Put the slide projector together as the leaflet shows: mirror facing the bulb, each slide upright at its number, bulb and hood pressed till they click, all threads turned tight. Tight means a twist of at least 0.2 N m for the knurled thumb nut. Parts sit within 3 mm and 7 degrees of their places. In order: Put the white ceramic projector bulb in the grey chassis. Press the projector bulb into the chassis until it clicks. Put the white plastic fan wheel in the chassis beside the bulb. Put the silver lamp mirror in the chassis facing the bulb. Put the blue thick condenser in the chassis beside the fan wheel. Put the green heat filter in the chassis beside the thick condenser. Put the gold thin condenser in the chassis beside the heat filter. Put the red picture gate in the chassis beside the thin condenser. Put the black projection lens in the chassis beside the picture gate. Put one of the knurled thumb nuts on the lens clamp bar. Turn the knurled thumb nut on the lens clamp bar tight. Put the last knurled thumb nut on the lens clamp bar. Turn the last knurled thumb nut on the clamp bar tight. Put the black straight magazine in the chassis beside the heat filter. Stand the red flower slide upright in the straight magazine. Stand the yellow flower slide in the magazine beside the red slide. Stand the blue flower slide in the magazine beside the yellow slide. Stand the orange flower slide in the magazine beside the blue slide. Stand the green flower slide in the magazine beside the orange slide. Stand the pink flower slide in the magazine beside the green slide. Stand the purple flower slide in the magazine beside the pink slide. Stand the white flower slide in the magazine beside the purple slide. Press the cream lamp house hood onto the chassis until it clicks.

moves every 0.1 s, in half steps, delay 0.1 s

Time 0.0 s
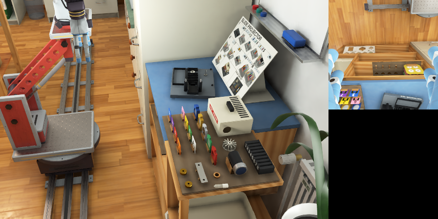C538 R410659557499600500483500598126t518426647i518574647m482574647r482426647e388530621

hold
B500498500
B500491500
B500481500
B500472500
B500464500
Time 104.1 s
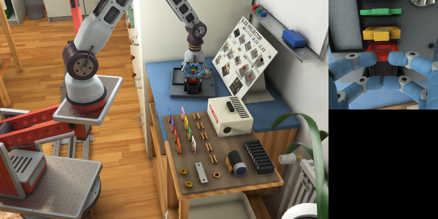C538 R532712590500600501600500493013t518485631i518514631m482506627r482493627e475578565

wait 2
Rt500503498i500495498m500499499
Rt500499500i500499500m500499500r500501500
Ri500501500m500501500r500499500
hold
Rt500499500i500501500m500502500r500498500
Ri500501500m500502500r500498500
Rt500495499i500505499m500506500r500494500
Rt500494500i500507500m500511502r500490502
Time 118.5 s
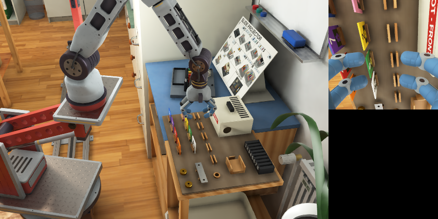C538 R529706498500600500600500509046t518469630i518531630m482531630r482469630e471573515

R498510367498494498500
R500510366498492500500
R500512368498492500500
R498520379498494500500
R498528397498494498500
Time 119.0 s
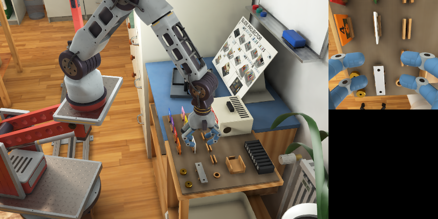C538 R528710462500600500599500515046t518469630i518531630m482531630r482469630e472582496

R500538435
R500542472
R499528494
hold
R500500502500500500500
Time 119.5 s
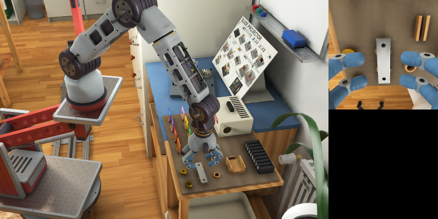C538 R528718450500600500598500518046t518469630i518531630m482531630r482469630e475588490

hold
R500502500t500503500i500499500m500498500r500501500
R500514500t500506500i500495500m500495500r500505500
R500526500
R502532500i500496500m500496500r500505500
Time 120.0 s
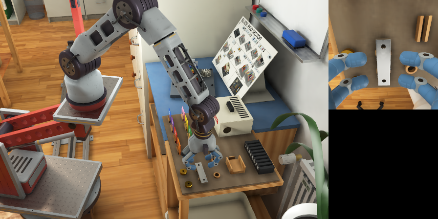C538 R528721450500600500598500518038t518474630i518527630m482527630r482472630e476589489

R502532500t500501500i500498499m500498499r500502499
R500530502t500498500i500499500m500499500r500501500
R500526500
R500516500t500501499i500496499m500496499r500504499
Rt500501501i500500501m500500501r500500501
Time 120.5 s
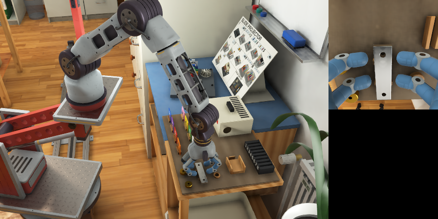C538 R528728450500600500598500518036t518473630i518525630m482525630r482475630e479594487

Rt500502500i500498500m500498500r500502500
Rt500501501i500501501m500502501r500499501
Ri500499500m500499500r500501500
Rt500505500i500495500m500495500r500504500
Rt500508500i500492500m500491500r500508500
Rt500510500i500495500m500495500r500505500
Rt500503500i500495500m500495500r500505500
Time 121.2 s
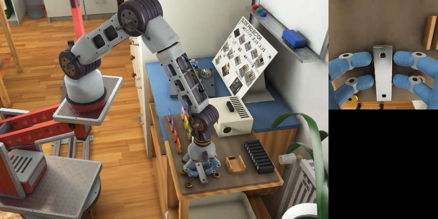C538 R528728450500600500598500518022t518481631i518519630m482519631r482481630e479593487

Rt500497499i500498499m500498499r500502499
Rt500498498i500494497m500494497r500505498
Rt500502497i500492495m500492495r500507496
Rt500504498i500493497m500492496r500508496
Ri500495498
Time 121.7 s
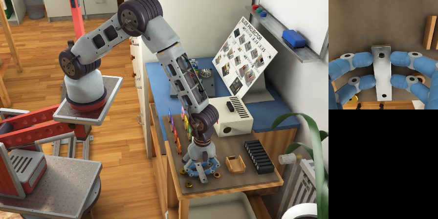C538 R528728450500600500598500518021t518480630i518516629m482517630r482482630e479593487

hold
hold
R500478500
R500452502
R500432514500496500500
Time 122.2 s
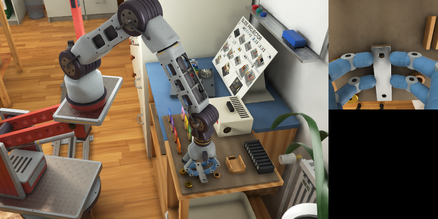C538 R528725450500600500598500518020t518481630i518516629m482517630r482482630e477590489

R501428532500490500500
R499440571500480500500
R498462608500468502500
R500478630500462502500
R499484636500460500500
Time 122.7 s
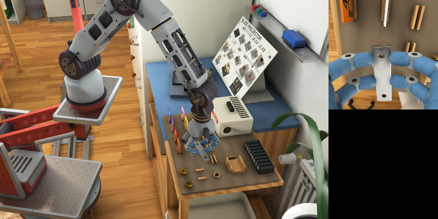C538 R528711465500600500595500532020t518481630i518516629m482517630r482482630e472580500

R497486638500460500500r500508496
R497488636502460500500
R499488636502458500500
R499488636502458500500
R499486638502460500500
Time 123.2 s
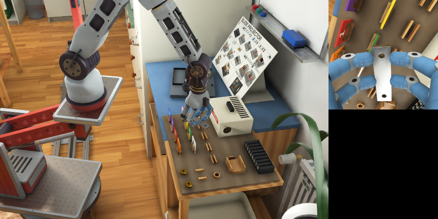C538 R528707502500600499576500565020t518481630i518516629m482517630r482482630e470572519

R499486636502460502500
R497488636500460502500
R499488636502460500500
R499486638502460500500
R499488636502460500500
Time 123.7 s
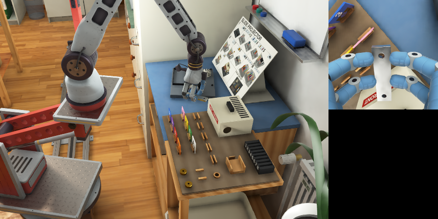C538 R528704539500600499546500589020t518481630i518516629m482517630r482482630e467568538

R499488636502460500500
R498490632502460500500
R499500611502466502500
R498512581502476502500
R501518544502488500500
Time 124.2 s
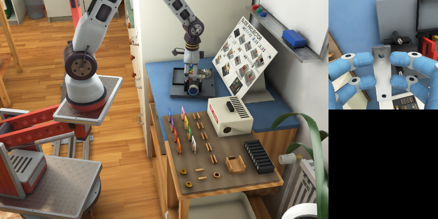C538 R527701573500600500512500599020t518481630i518516629m482517630r482482630e466569554

R500520516
R502520500
R500514498
R500508500
hold
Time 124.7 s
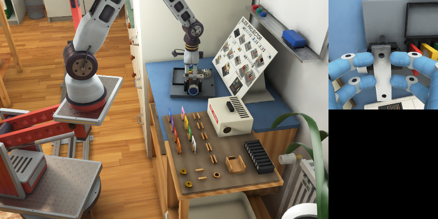C538 R527706579500600500507500600020t518481630i518516629m482517630r482482630e469572558

hold
Rr500508496
Ri500496499
R500504500500502500500
R500508500500504500500
R498510500i500495498
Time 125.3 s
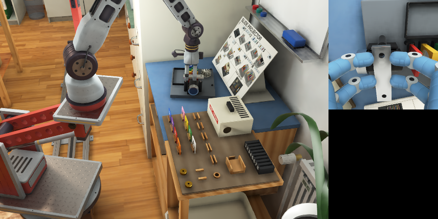C538 R527707579500600500507500600020t518481629i518516630m482517630r482482630e469572558

R498510500
R500510500t500502499
R502510500
R500508500
R500510500
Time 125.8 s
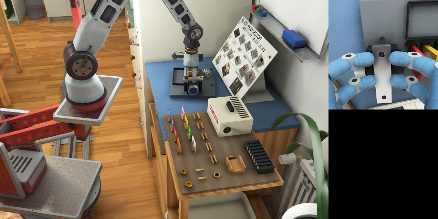C538 R527710579500600500508500600019t518481629i518516630m482517630r482482630e471573559

R500510500
R500510500
R500508500
R500508500
R500500500
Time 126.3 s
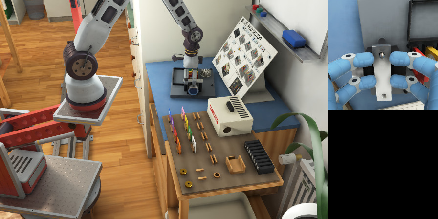C538 R527712579500600500508500600019t518481629i518516630m482517630r482482630e473575559

Rt500502500
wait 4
Rm500494498
Rt500501500i500498499m500497499r500504498
Rt500499500i500501500m500500499r500499500
Rm500501500
hold
Rt500498500i500502500m500502500r500498500
Rt500497500i500503500m500503500r500497500
Rt500497500i500504500m500504500r500497500
Rt500498501i500505501m500504501
